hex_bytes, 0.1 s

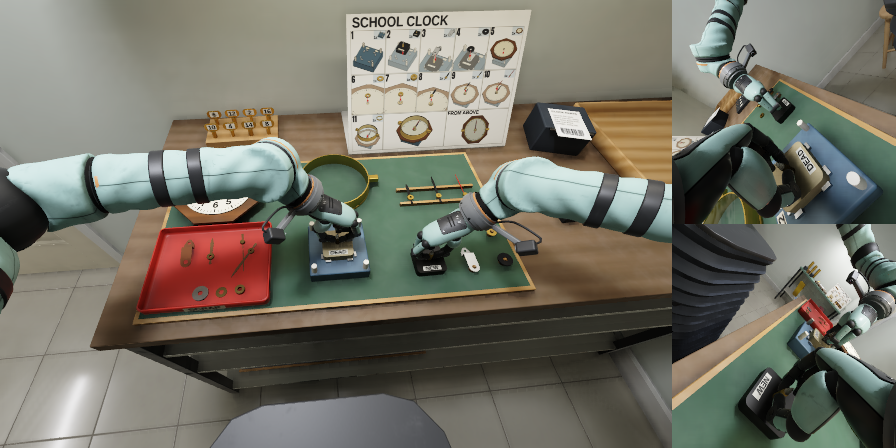R 180 490 275, -1 100 0, -100 -1 -9, 0, tips 15 29 90, 16 45 91, 5 36 58. L 10 462 293, 0 100 0, -100 0 -9, 0, tips 15 -29 90, 16 -45 92, 6 -36 59. Base. Head -5 46. Camera 520, 1 81 58, 100 -1 0

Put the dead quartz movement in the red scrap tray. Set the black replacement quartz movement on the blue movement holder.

8008007CC800800800FFF8008008008008008008008017F17F97FF7D6800800800FFF7F781680B7F77E88188008007ED800800800800800
